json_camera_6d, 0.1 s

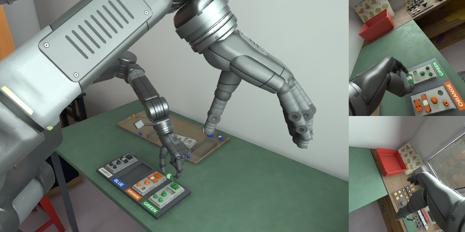R 107 18 380, 3 90 44, 99 4 -14, 96, tips 15 -12 123, 21 106 124, 4 106 125, -13 107 122, -28 104 102. L -15 193 922, -14 93 34, -78 -31 54, 23, tips 15 -20 124, 15 -72 125, 7 -45 62, -10 -43 56, -22 -42 50. Base. Camera 661, -3 -89 -45
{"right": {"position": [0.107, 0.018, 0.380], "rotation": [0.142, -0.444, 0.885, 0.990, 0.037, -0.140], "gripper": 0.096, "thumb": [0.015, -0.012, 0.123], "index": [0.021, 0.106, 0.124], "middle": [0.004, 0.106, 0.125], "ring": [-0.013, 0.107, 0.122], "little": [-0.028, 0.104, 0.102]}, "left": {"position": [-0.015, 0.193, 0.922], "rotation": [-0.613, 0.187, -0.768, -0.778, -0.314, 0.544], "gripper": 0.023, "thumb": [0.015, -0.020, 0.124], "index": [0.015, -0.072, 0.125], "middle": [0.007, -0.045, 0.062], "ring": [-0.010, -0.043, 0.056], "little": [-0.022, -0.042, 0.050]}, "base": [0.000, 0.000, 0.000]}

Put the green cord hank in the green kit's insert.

{"right": {"position": [0.107, 0.018, 0.380], "rotation": [0.141, -0.444, 0.885, 0.990, 0.037, -0.139], "gripper": 0.096, "thumb": [0.015, -0.012, 0.123], "index": [0.021, 0.106, 0.124], "middle": [0.004, 0.106, 0.125], "ring": [-0.013, 0.107, 0.122], "little": [-0.028, 0.104, 0.102]}, "left": {"position": [-0.015, 0.219, 0.912], "rotation": [-0.682, 0.150, -0.716, -0.714, -0.352, 0.606], "gripper": 0.008, "thumb": [0.016, -0.032, 0.122], "index": [0.016, -0.061, 0.123], "middle": [0.007, -0.045, 0.062], "ring": [-0.010, -0.044, 0.056], "little": [-0.022, -0.042, 0.050]}, "base": [0.000, 0.000, 0.000]}
